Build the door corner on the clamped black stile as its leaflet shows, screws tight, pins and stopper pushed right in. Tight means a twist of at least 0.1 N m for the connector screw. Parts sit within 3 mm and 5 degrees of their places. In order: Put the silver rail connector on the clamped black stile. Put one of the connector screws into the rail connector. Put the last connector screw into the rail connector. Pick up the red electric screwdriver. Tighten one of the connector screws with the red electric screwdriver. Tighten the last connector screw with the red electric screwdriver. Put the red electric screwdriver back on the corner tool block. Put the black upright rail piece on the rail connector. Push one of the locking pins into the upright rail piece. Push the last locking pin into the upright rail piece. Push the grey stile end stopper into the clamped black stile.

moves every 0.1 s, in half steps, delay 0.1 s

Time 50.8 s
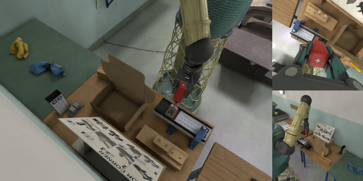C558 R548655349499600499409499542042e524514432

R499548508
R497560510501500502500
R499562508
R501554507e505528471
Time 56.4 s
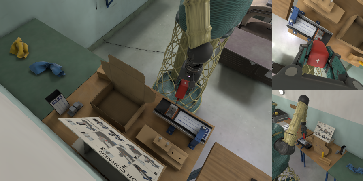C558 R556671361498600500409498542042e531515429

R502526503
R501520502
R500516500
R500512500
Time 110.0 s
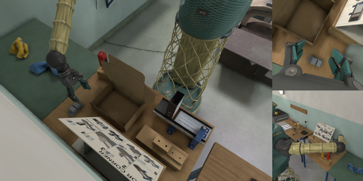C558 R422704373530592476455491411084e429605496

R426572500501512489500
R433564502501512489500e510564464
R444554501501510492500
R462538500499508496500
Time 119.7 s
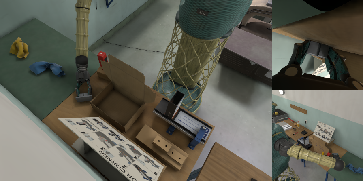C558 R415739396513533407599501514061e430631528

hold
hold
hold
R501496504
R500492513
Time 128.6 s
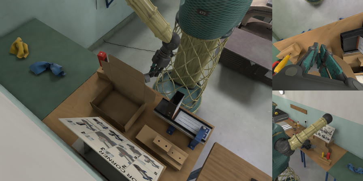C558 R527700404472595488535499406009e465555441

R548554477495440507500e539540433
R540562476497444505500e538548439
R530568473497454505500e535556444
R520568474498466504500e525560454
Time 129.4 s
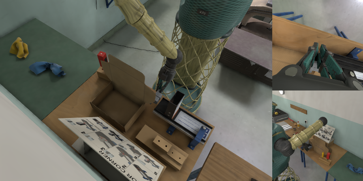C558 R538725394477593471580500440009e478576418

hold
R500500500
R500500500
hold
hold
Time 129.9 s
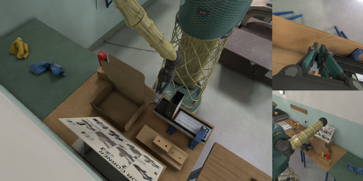C558 R537727393477593470580500440009e478578417

R499504496
R497512490
R495518484
R494522479497502500500
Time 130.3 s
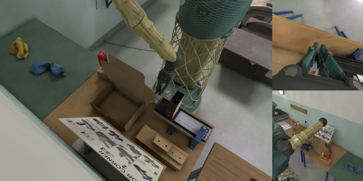C558 R537729391477593470580500440009e478579416

R496518483
R498510488
R503502490
R508500494
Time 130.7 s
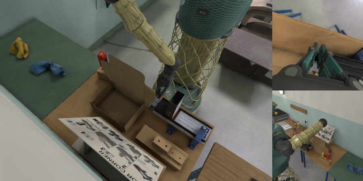C558 R536732388477592470579500439009e478582416

R512498493
R511498491
R509500493
R506500495
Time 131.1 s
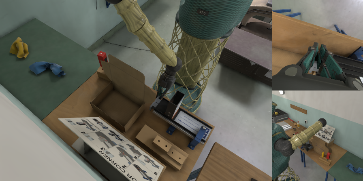C558 R538732387477592469579500439009e480582414

R503500498e500504500
Re498504501
hold
hold
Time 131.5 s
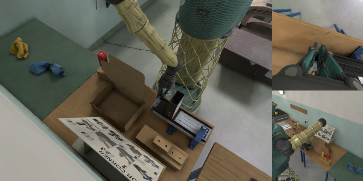C558 R539732386477592469579499439009e481582414

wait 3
R500502500
hold
hold
R500502500503500500510
R500502500503500500506
hold
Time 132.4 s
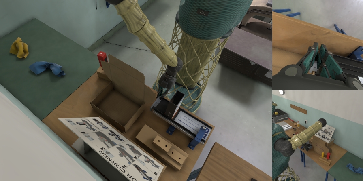C558 R538732387477593470579500439016e481582414

R503502498500500500500
R503496500
R504488502
R502476503
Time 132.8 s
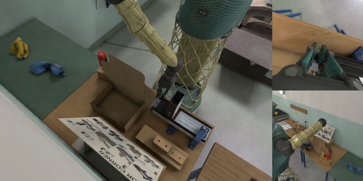C558 R539732387477593470579500439015e481582414

R498464504497498500500e488472517
R482464499493496498485
R457472488489494496500
R447488481489494496500
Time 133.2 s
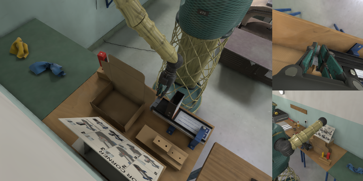C558 R537726387478592467580498440013e478577418

R454508481489496496500
R468522479493496498500
R482530481497498500500
R493530485
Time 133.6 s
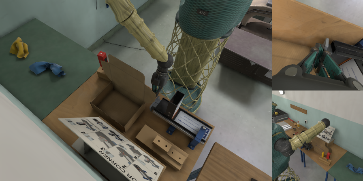C558 R527726383482590460582492443000e469577425

R497522490
R498512494e493514501
hold
hold
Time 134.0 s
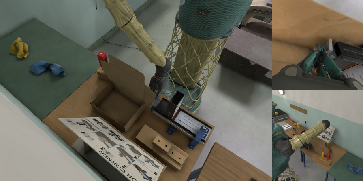C558 R526731380482590460582491443000e469582424

hold
R503500498
R506500495
R511500491
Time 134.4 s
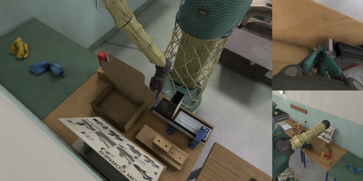C558 R526731380482590460582491443000e469582424

R514500489
R517500489
R515498490
R511498491
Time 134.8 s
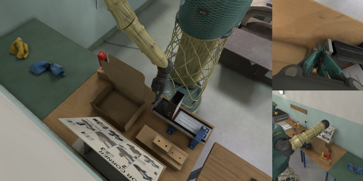C558 R529731378482590460582491444000e471583421

R509500493
R509500495
R507500497
R507500497
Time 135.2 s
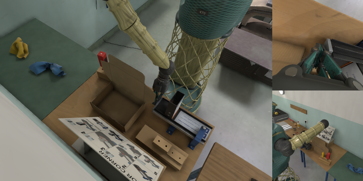C558 R530731377481590460582491443000e473583420

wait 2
R506498501
R505492503
R505480509
R505466516
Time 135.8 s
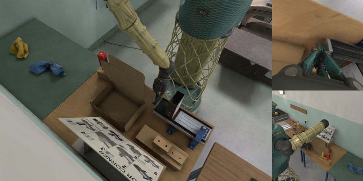C558 R531730377482590460582491443000e473582420

R500452526e489462524
R494444531
R485444530
R481452528500500500540
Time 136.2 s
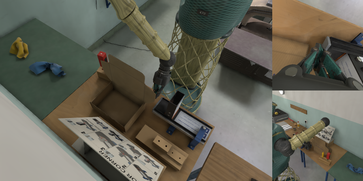C558 R530719383482590459582491444000e471574425

R482466519500500500540
R486478511500500500540
R492490506500500500540
R497498502500500500540
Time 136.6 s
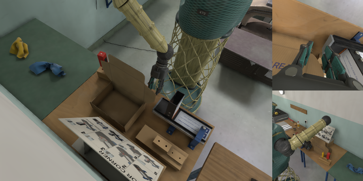C558 R526713387482589459582491444045e468565432

R500500500501500502540
R502500499501500502536
hold
hold
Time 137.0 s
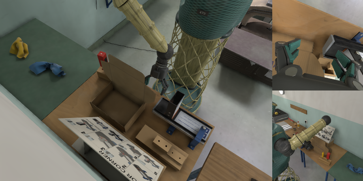C558 R526713387481590459582492444112e468565432

hold
hold
hold
hold
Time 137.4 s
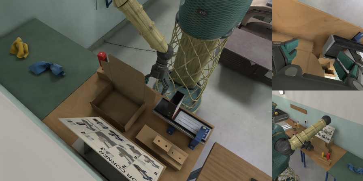C558 R526713387482590459582491444112e468565432

hold
hold
hold
hold
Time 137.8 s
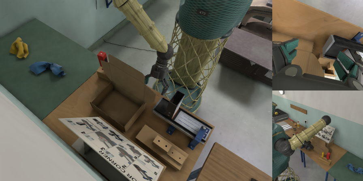C558 R526713387482590459582491444112e468565432

hold
hold
hold
hold
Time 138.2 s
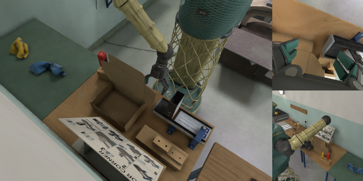C558 R526713387481590459582492444112e468565432

done
